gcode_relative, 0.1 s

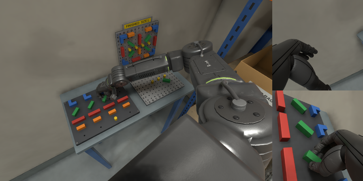R 507 -155 914, -1 0 -100, 80 60 -1, 10, tips 13 28 104, 20 51 105, 5 51 105, -8 34 51, -17 33 46. L 461 220 1208, 0 0 -100, -100 0 0, 81, tips 13 10 103, 18 -89 104, 3 -90 105, -11 -90 102, -24 -88 86. Base. Head -38 53. Camera 112 -46 1479, 47 -38 -80, -62 -78 0

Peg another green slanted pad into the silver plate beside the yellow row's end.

T1 G91 G1 X-1.2 Y-2.8 Z7.4 A0.0 B0.0 C0.0 S0.0
